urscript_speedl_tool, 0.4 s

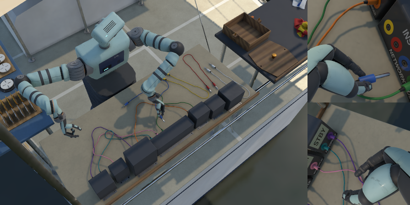R -459 1408 716, 87 50 -5, -44 71 -55, 18, tips 13 18 105, 12 60 106, 5 37 62. L -8 1565 907, 0 55 -84, -65 -64 -42, 3, tips 13 -29 105, 13 -51 106, 5 -37 56. Base. Camera 1628, -3 84 54, 100 3 0

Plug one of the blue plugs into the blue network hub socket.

speedl(in_tool([0.000, 0.000, 0.000, 0.00, 0.00, 0.00]), a=5) # right
rq_move(198) # right
set_thumb([0.000, 0.000, 0.000]) # right
set_index([0.000, 0.000, 0.000]) # right
set_middle([0.000, 0.000, 0.000]) # right
speedl(in_tool([0.036, -0.035, 0.081, -0.20, 0.11, -0.37]), a=5) # left
rq_move(255) # left
set_thumb([0.000, 0.000, 0.000]) # left
set_index([0.001, 0.003, 0.000]) # left
set_middle([0.000, 0.000, 0.000]) # left
set_base([0.000, 0.000, 0.000])
